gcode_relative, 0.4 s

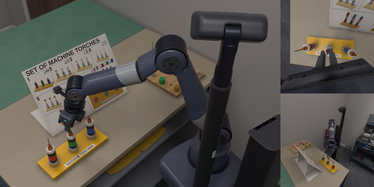R 389 428 154, 23 16 -96, 58 -82 0, 15. Base. Camera -514 693 1147, 62 -40 -67, -54 -84 0

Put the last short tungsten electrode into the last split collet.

G91 G1 X8.1 Y-13.7 Z50.8 A0.1 B-0.1 C-0.3 S18.1
